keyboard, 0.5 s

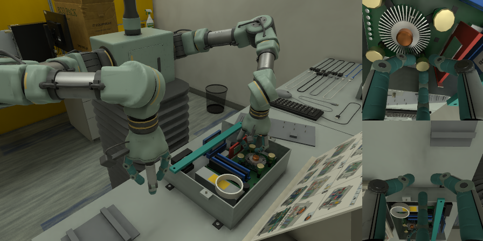R -80 400 400, 0 100 0, -26 0 97, 32, tips 0 -24 147, 21 12 147, -21 12 147. L 248 524 689, 4 99 16, -100 5 -4, 26, tips 0 21 147, 18 -11 146, -20 -9 147. Base. Camera 587, -1 51 86, 100 2 0

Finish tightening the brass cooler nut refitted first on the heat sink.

R> x1 L> d16 r30 s18 k5 q22 l6 thumb 0 1 0 index 1 0 1 middle 0 -1 0
